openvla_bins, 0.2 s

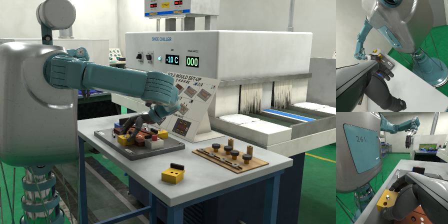R -169 99 1291, -56 81 -19, -56 -20 80, 47, tips 15 15 124, 21 77 125, 4 78 125. L -433 -90 1657, 0 97 23, -40 -21 89, 68, tips 15 -5 125, 21 -88 125, 4 -88 125. Base. Camera 442, 1 -97 -23

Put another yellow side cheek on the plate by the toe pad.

128 132 130 128 128 128 86 128 128 128 128 128 128 128 128 128 128 128 128 128 128 128 181 128 128 128 128 128 128 128 128 128 128 128 128
